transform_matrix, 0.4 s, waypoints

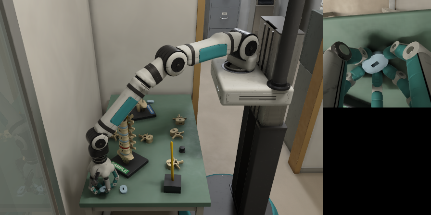R 646 348 754, 0 1 -100, 54 -84 -1, 26, tips 0 -27 146, 28 -9 146, 10 15 146, -11 15 146, -27 -9 146. Base. Camera 396 1250 1679, 1 -86 -51, -100 -1 0
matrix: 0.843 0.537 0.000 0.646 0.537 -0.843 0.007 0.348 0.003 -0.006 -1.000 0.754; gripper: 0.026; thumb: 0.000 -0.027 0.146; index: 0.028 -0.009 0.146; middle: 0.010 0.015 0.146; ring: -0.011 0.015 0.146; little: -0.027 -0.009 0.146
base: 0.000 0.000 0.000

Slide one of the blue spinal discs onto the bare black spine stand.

matrix: 0.843 0.537 0.000 0.647 0.537 -0.843 0.007 0.348 0.004 -0.005 -1.000 0.766; gripper: 0.012; thumb: 0.000 -0.019 0.143; index: 0.017 -0.006 0.142; middle: 0.006 0.005 0.141; ring: -0.007 0.006 0.141; little: -0.016 -0.007 0.142
